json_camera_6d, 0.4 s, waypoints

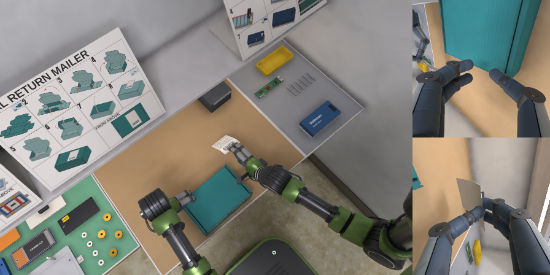R 102 43 1192, -61 -59 52, -18 -54 -82, 0, tips 0 -4 142, 12 6 147, -12 7 147. L -68 228 1127, 53 -6 84, -57 71 41, 23, tips 0 21 146, 12 -20 146, -12 -20 147. Base. Camera 2052, -4 -41 -91
{"right": {"position": [0.102, 0.043, 1.192], "rotation": [-0.769, 0.596, -0.231, -0.176, -0.545, -0.820], "gripper": 0.000, "thumb": [0.000, -0.004, 0.142], "index": [0.012, 0.006, 0.147], "middle": [-0.012, 0.007, 0.147]}, "left": {"position": [-0.068, 0.228, 1.127], "rotation": [0.627, 0.701, -0.341, -0.570, 0.711, 0.412], "gripper": 0.023, "thumb": [0.000, 0.021, 0.146], "index": [0.012, -0.020, 0.146], "middle": [-0.012, -0.020, 0.147]}, "base": [0.000, 0.000, 0.000]}

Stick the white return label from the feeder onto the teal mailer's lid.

{"right": {"position": [0.078, 0.135, 1.137], "rotation": [-0.773, 0.590, -0.232, -0.223, -0.595, -0.772], "gripper": 0.000, "thumb": [0.000, 0.012, 0.134], "index": [0.012, -0.018, 0.133], "middle": [-0.012, -0.015, 0.135]}, "left": {"position": [-0.068, 0.228, 1.127], "rotation": [0.627, 0.701, -0.341, -0.570, 0.711, 0.412], "gripper": 0.023, "thumb": [0.000, 0.020, 0.146], "index": [0.012, -0.019, 0.146], "middle": [-0.012, -0.020, 0.147]}, "base": [0.000, 0.000, 0.000]}
